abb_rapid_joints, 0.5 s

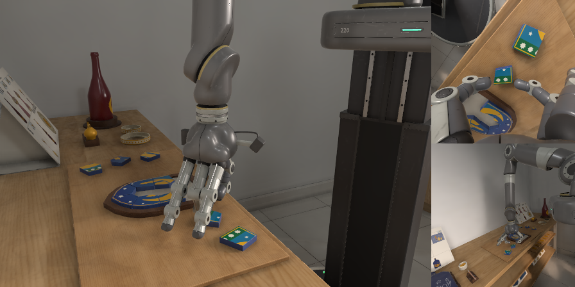R joints 27 55 4 121 -41 4 -5, 441 -156 48, 2 1 -100, 95 32 2, 43, tips 0 -35 158, 30 125 157, 0 32 160, -30 125 157. Torso joints 900. Camera 904 282 387, -70 -64 -31, -68 74 -1
MoveAbsJ [26.9,55.4,4.0,120.7,-40.5,4.3,-5.0], vmax, fine, tool0;
g_MoveTo 43.2;
Set_thumb [0.0,-34.8,157.9];
Set_index [30.3,125.0,156.5];
Set_middle [0.0,31.7,159.9];
Set_ring [-30.3,124.7,156.9];
Set_torso [900.4];

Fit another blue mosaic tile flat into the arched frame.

MoveAbsJ [26.0,56.6,3.4,120.2,-40.9,3.4,-5.3], vmax, fine, tool0;
g_MoveTo 43.3;
Set_thumb [0.0,-34.9,157.4];
Set_index [30.3,124.3,156.7];
Set_middle [0.0,32.0,160.0];
Set_ring [-30.3,124.6,157.0];
